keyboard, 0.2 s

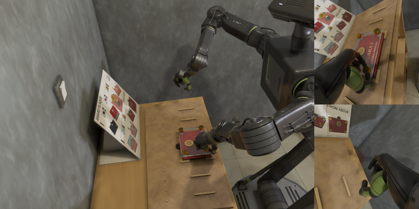R 35 861 1276, -1 100 0, -68 -1 73, 21, tips 17 22 106, 17 72 108, 7 43 74, -10 41 65, -21 39 60. L 111 949 903, 0 100 0, 67 0 -74, 9, tips 18 -30 106, 18 -63 108, 7 -45 63, -10 -42 56, -22 -42 51. Base. Camera 992, -7 59 80, 99 11 0

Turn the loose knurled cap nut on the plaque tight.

L> x9 thumb 0 2 1 index -1 -4 2
